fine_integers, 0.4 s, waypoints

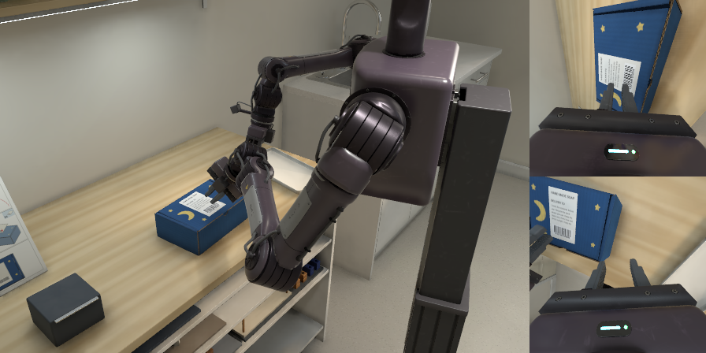R 474 -245 151, 15 23 -96, 13 -97 -21, 44. L 518 -63 125, 62 -14 -77, -75 18 -64, 14. Base. Camera -35 983 850, 31 -81 -49, -93 -36 1
47428,-24507,15061,-29056,-1726,-2355,4384,51823,-6321,12469,-16220,20501,-7323,1400,0,0,0

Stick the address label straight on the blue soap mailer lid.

47306,-24420,15163,-29076,-1729,-2375,4384,48229,1678,16237,-16213,20527,-7328,5400,-9,3,2
